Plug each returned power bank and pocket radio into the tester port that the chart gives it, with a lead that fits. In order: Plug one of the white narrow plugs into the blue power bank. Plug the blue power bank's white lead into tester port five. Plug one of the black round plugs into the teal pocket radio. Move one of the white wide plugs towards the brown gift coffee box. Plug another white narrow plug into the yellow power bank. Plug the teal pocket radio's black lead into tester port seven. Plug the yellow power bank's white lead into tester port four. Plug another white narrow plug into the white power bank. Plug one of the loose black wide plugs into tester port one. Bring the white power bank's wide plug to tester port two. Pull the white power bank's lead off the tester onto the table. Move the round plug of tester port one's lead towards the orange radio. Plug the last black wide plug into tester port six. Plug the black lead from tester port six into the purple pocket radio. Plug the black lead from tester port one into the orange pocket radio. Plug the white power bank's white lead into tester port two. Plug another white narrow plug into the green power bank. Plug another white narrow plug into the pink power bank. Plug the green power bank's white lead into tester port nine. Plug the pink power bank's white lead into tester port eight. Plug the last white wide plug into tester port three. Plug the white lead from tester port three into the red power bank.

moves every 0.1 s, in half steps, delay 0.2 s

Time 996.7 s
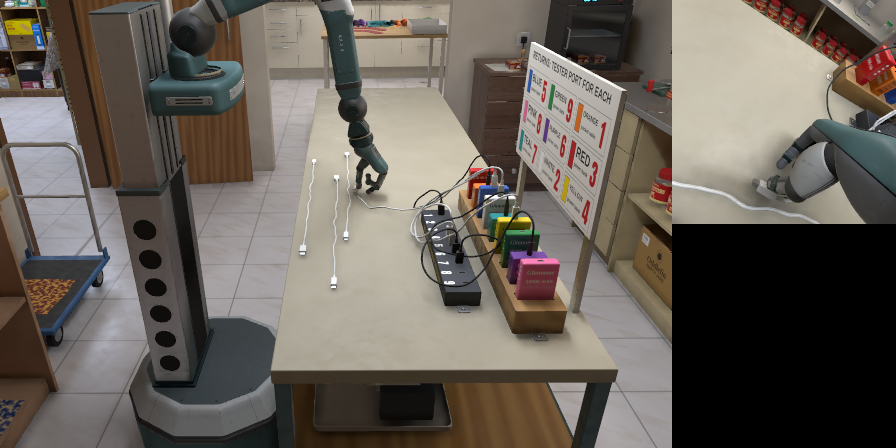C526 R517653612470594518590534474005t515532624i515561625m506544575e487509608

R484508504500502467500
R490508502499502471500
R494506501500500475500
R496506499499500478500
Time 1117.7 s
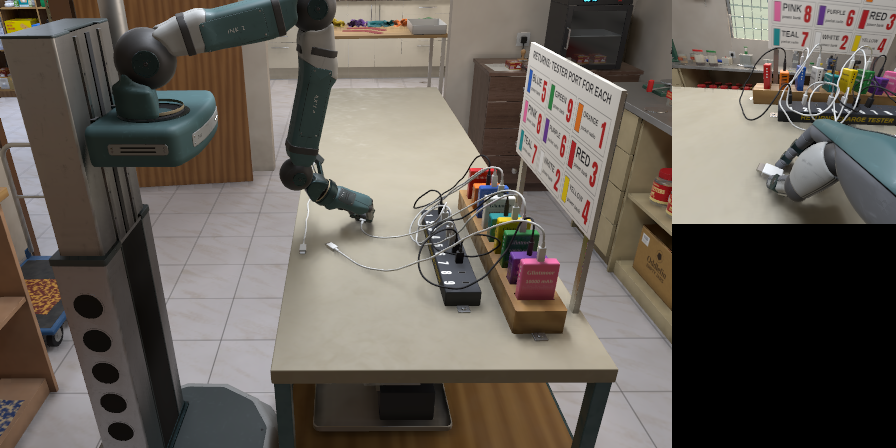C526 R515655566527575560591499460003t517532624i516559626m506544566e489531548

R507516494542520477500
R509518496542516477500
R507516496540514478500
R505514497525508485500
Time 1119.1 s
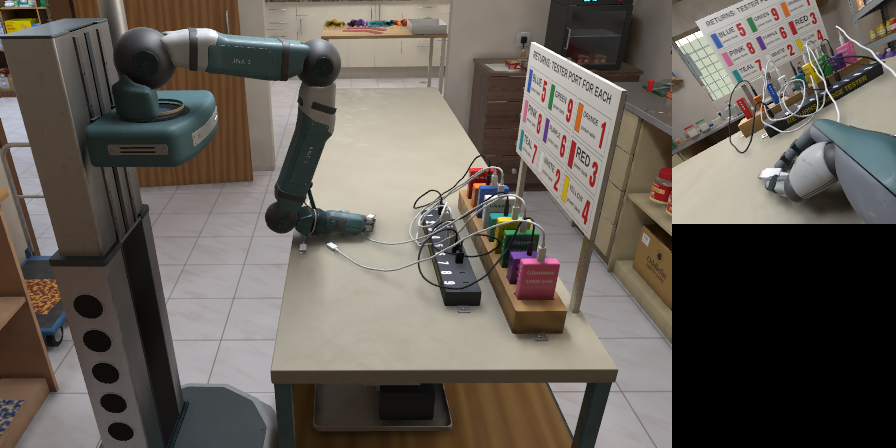C526 R518656566553536577582500443004t517531625i516556626m506544566e490555548

R502484500489498507500m500501498
R504448499475494515500
R502418483463492516500t501518494i497484493m500500499
R496408460453492512500t503516495i496485494m500500499
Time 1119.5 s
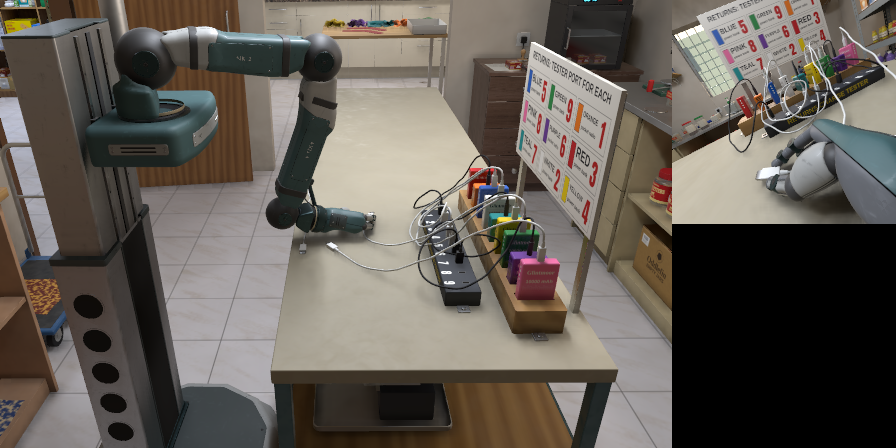C526 R519652565549545574583499445003t513533625i523556627m506545564e491546548

R494410442451492508500t504517495i497483493
R498414435450490506500t504519494i501481492
R507420428448490507500t504520494i504480492
R516426422449490509500t503520493
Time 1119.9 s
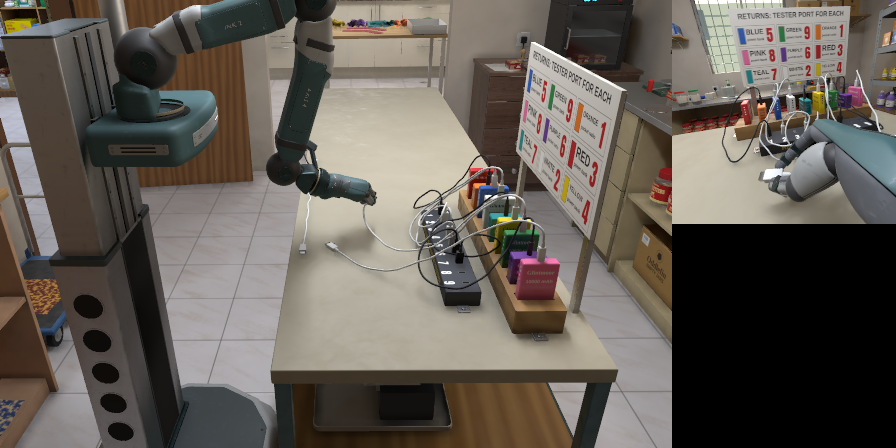C526 R518634553541572556587487453004t513532625i516557626m506545563e487515538

R525432418451488510500
R533438418451488512500
R539444416454486514500
R545448417456486515500
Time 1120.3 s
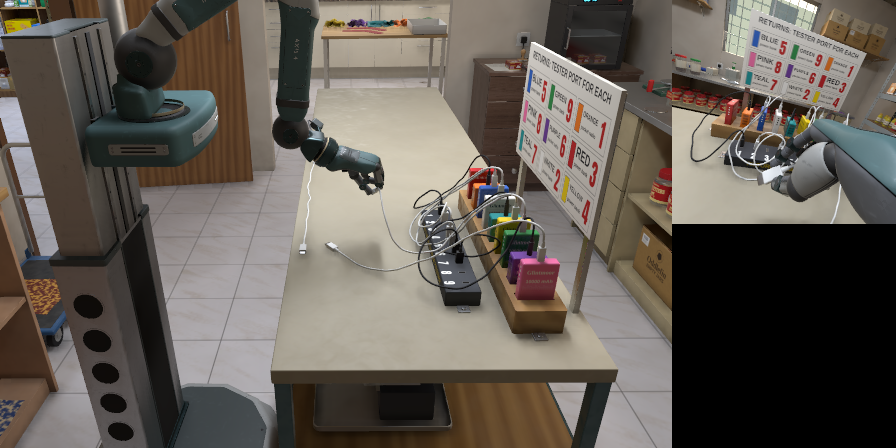C526 R522620536532590529592478467000t509535624i525555626m506545563e473492526

R551458417461484516500
R560468419463484516500
R567482423467484516500
R573492428473484515500
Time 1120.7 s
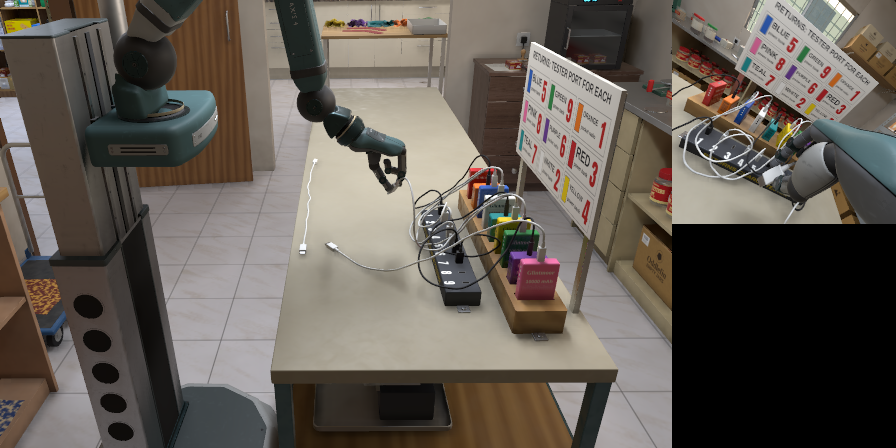C526 R533611518519598503597482485000t509536623i525555626m506545563e464482519

R572500435476484512500
R574506440478484512500
R570514443482488509500
R565524445485490508500
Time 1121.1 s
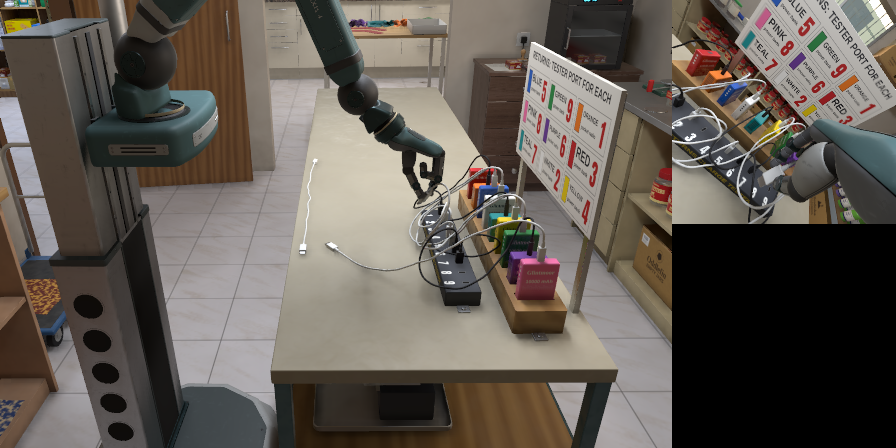C526 R548611503509599487600491500000t508536623i525555626m506545563e468487514

R555534447489494505500
R544540454495498503500
R535546458496502501500
R527550460498504499500
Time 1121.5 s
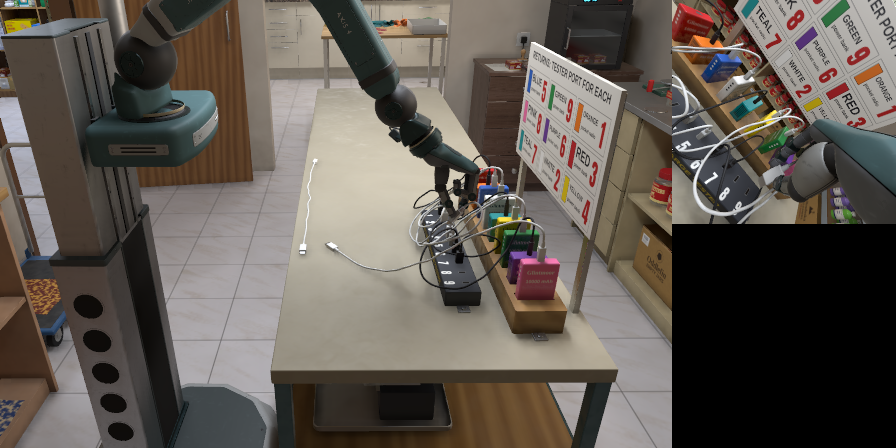C526 R560617492505598479600496505000t508536623i525555626m506545563e476497509

R520550464500506498500
R515546469
R510542475500504498500
R505540478500504498500t508511497i494487495
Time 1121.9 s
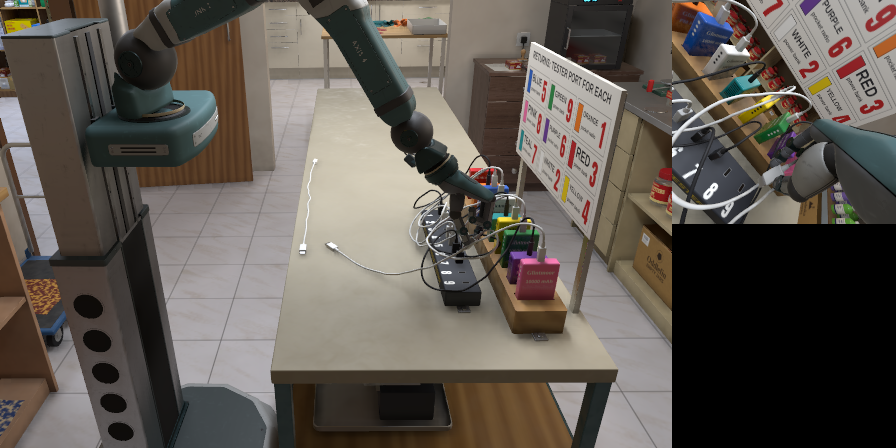C526 R565628484504598478600496502000t508536623i525555626m506545563e482507505

R503538479500504500500t507507499i492491497
R503536479i494490496
R502526485500502500500
Rt504511497
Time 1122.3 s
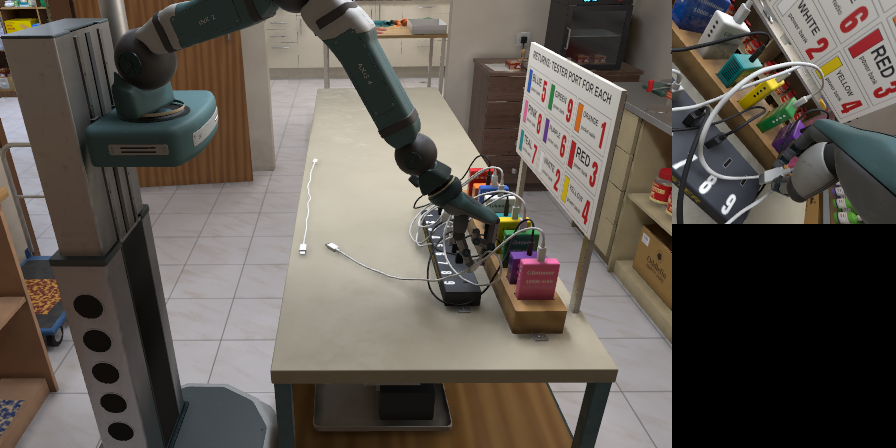C526 R566636480503598478600496499004t512533625i516558627m506545563e485515502

R500500498500500498500
R498500500
hold
hold
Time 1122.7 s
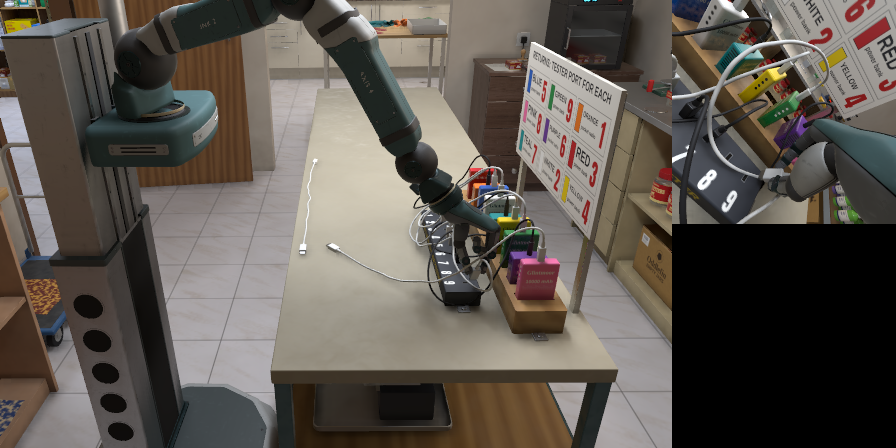C526 R566638479504597478600496498004t513532625i516557626m506545563e485516502

R500502506504502499500
R500506515507508496500
R501508520511510493500
R501508522510510491500
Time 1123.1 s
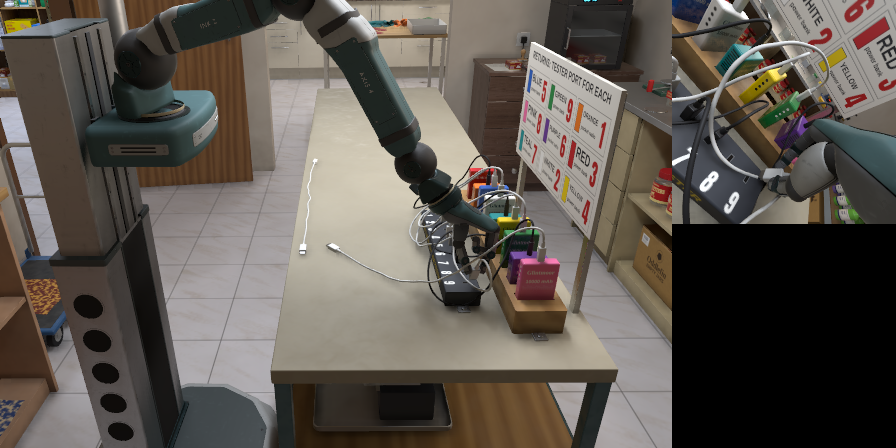C526 R566638480504598481600495496004t514532625i516557626m506545563e485516502

R498510517507506494500
R498510509503504497500
R494508501
R489504497
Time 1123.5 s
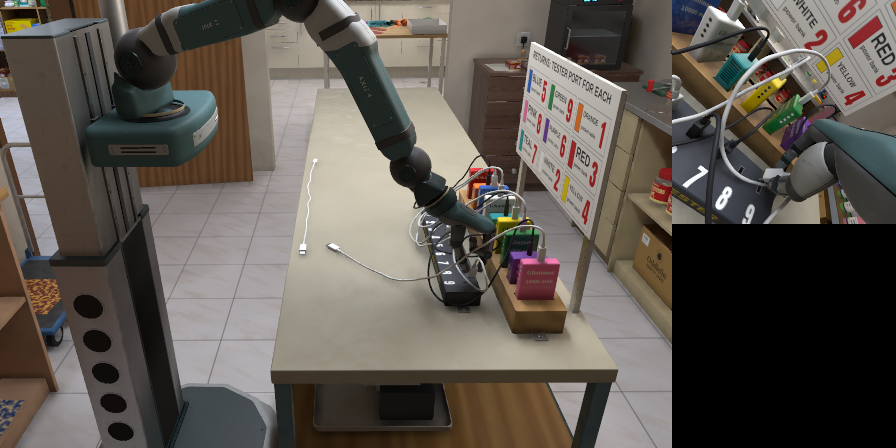C526 R566641484508599485599491490004t514532625i516557626m506545563e486517503

R480500495
R476500494500502500500
R475500492
R473500492500502502500
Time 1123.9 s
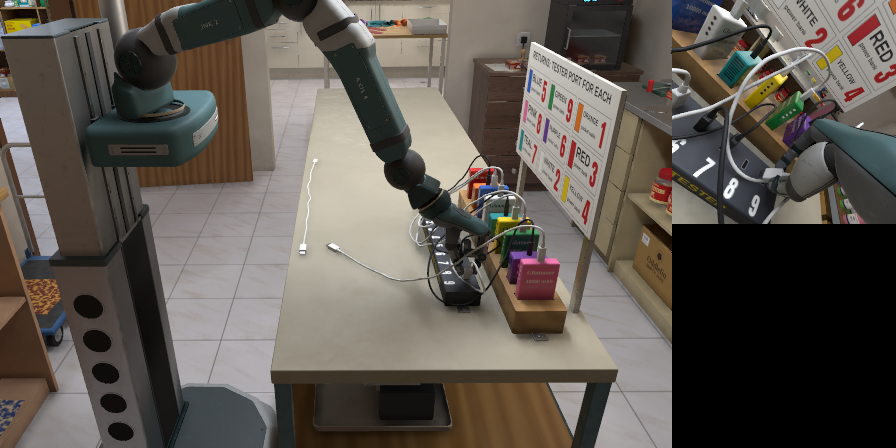C526 R563641483508599485599490489004t514532625i516558626m506545563e485516502

R474500494500502500500
R476500494500502500500
R480500495500502500500
R491500496
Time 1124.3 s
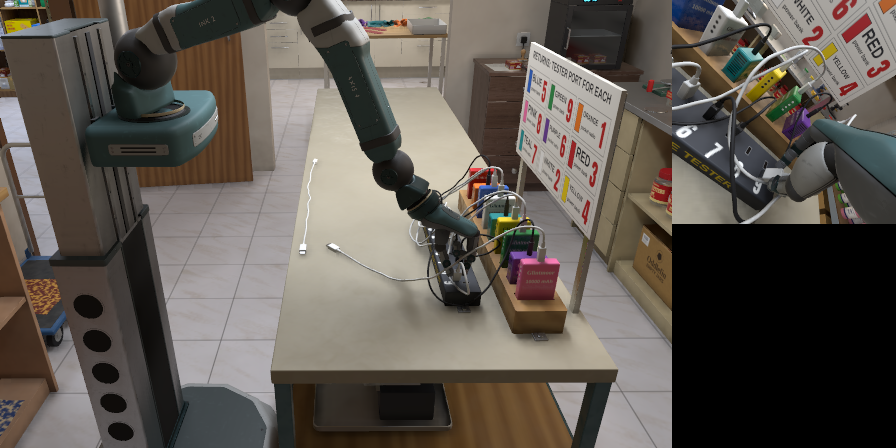C526 R557641482507599485599491488004t514532625i516558626m506545563e484514501

hold
hold
hold
R502500500500500502500
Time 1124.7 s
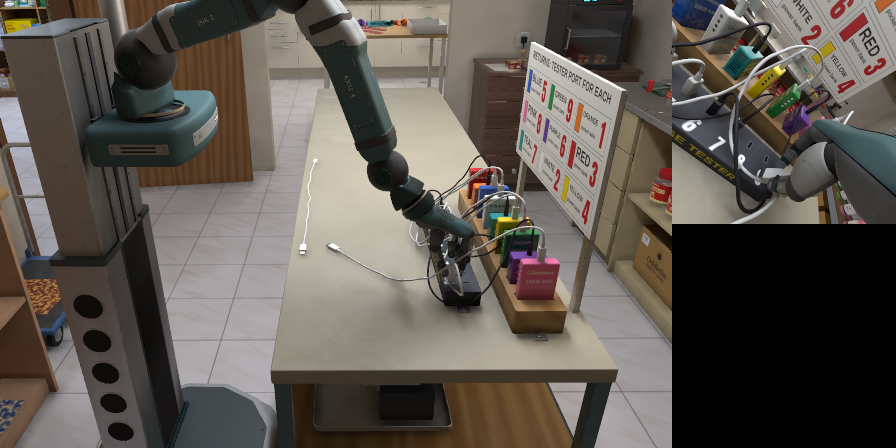C526 R556641481508599485599490487004t514532625i516558626m506545563e484513501

R510498500
R518494500501498504500
R523494500500496506500
R525494500500496506500
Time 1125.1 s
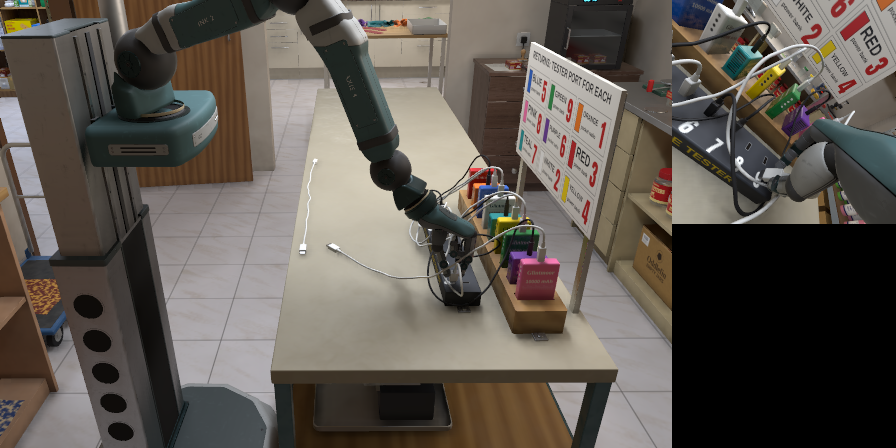C526 R558641481506599485599492487004t514532625i516558626m506545563e484514501

R525494500
R523494500501498504500
R515496500
R504498501
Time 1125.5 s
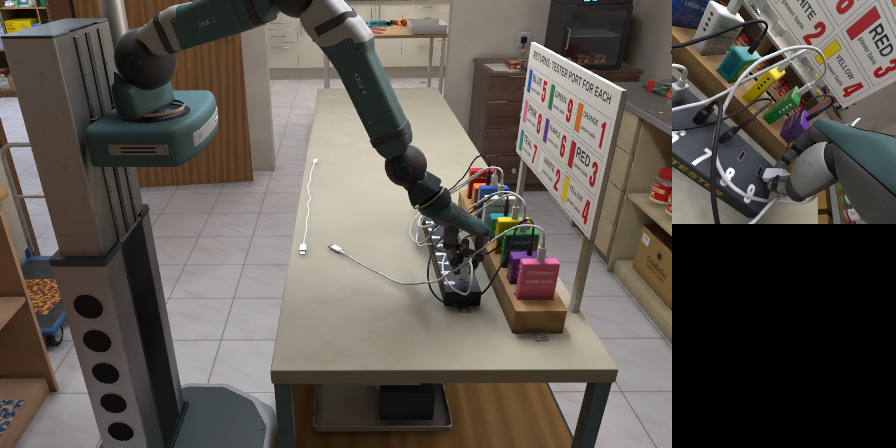C526 R563639481502599485599496490004t514532625i516558626m506545563e485515502

hold
hold
R500504500497498495500
R500508500496498491500
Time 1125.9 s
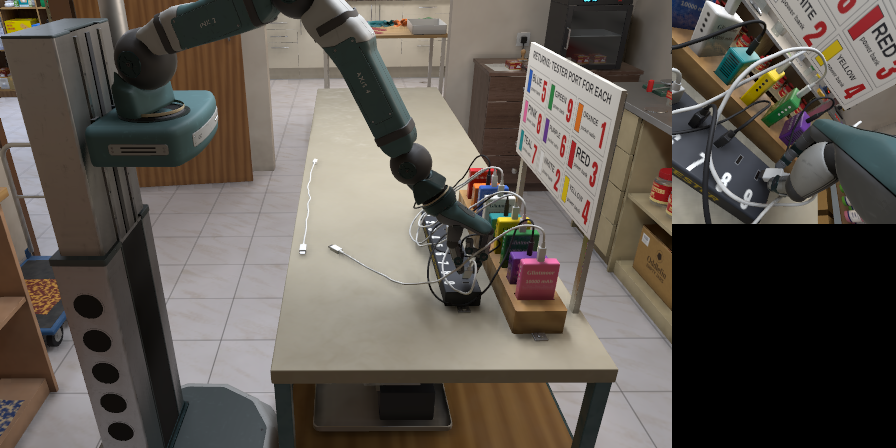C526 R563639481502599486599497490004t514532625i516558626m506545563e485515502

R500510500
R500508500
hold
R500502500
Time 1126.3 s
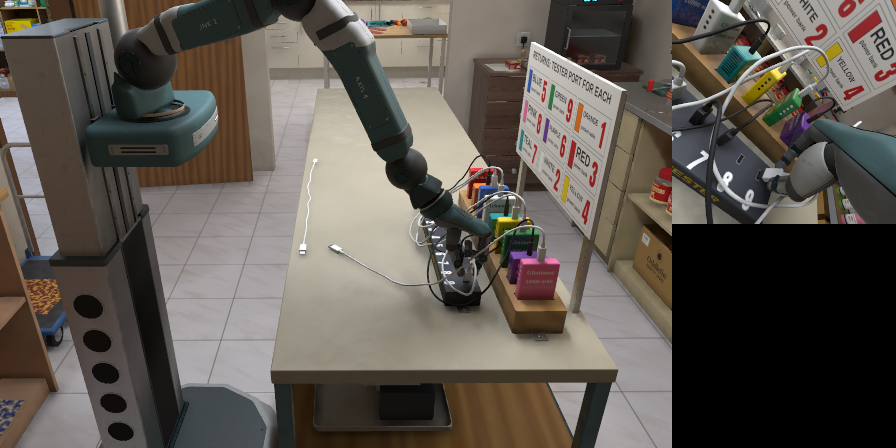C526 R563641481506598484599492491004t514532625i516558626m506545563e485517502

R500504500
hold
hold
R500502500t502514497i502487496
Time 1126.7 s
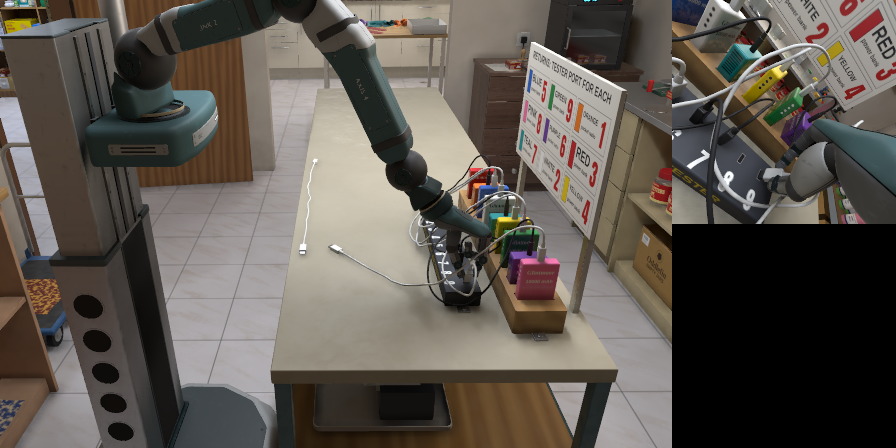C526 R564641481506598484599492491004t514532625i516558626m506545563e486517502

Rt503516496i503485495
Rt503517495i503483494
Rt503518494i503482493
R500502500t503516495i502483494
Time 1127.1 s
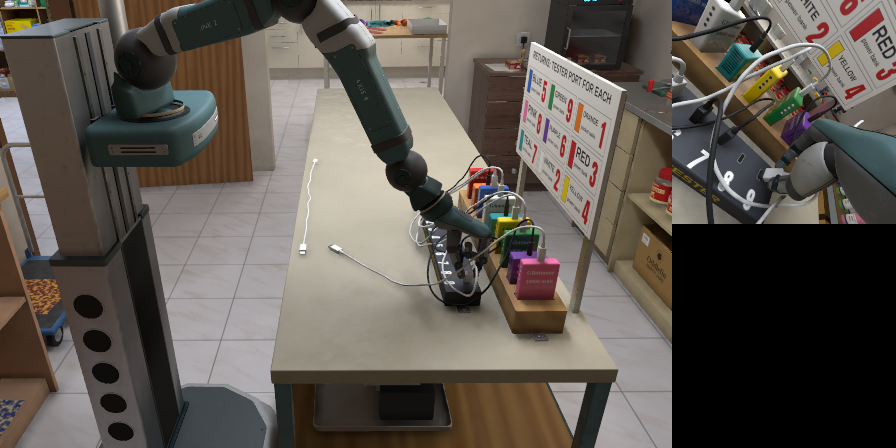C526 R564641481506598484599492491004t514533625i516558627m506545563e486517502

Rt503514496i502485495
R500502502502502500500t502513497i502487496
R500500506t502512497i502488496
R500500508502502500500t502511497
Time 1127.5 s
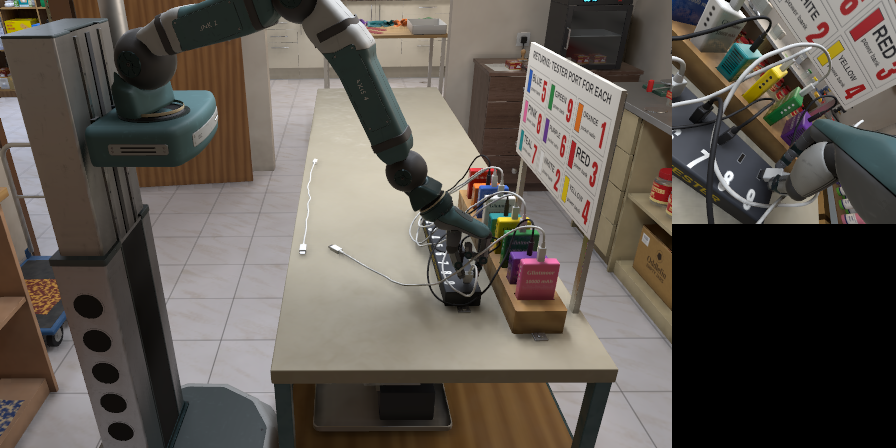C526 R564641481506599484599492490004t513532625i516558627m506545563e486517502

R500500508502502500500m500500501
R500502508502502500500t503510497i502489497
R500502508502502500500
R500502506m500499501
